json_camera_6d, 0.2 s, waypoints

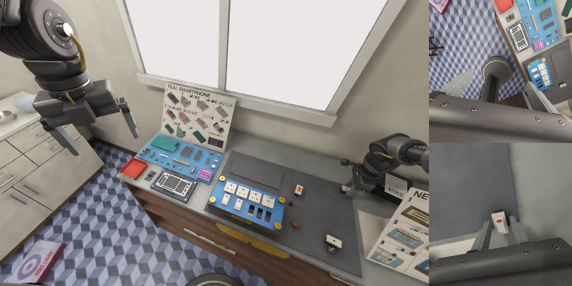R 601 205 764, 0 69 72, 40 -66 63, 39. L -239 -6 377, 0 69 72, 91 -31 29, 110. Base. Camera 1536, 0 -69 -72
{"right": {"position": [0.601, 0.205, 0.764], "rotation": [-0.918, -0.287, 0.275, 0.397, -0.664, 0.633], "gripper": 0.039}, "left": {"position": [-0.239, -0.006, 0.377], "rotation": [-0.425, -0.654, 0.625, 0.905, -0.308, 0.293], "gripper": 0.110}, "base": [0.000, 0.000, 0.000]}

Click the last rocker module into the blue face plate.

{"right": {"position": [0.601, 0.205, 0.764], "rotation": [-0.914, -0.297, 0.278, 0.407, -0.661, 0.630], "gripper": 0.016}, "left": {"position": [-0.239, -0.006, 0.377], "rotation": [-0.416, -0.658, 0.628, 0.909, -0.302, 0.287], "gripper": 0.110}, "base": [0.000, 0.000, 0.000]}
